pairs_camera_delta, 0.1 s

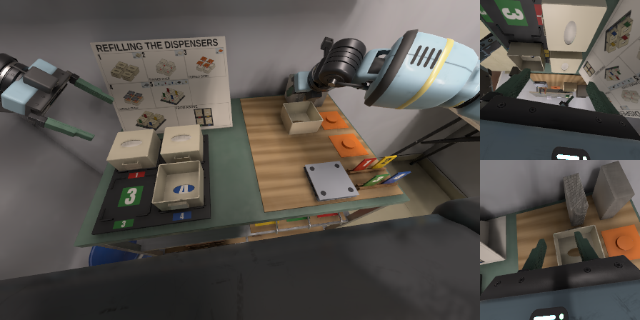R 202 -235 554, -8 -13 99, 99 -10 7, 56. L -349 -108 393, 64 37 68, 0 -88 48, 110. Base. Head -8 55. Camera 1302, 0 -57 -82

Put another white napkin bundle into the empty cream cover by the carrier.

R: position x=+37 y=-30 z=+17 rotation rx=+5.5 ry=-0.5 rz=+0.7 | L: position x=+0 y=+1 z=+1 | base forward=+0 left=+0 turn_left=+0.0
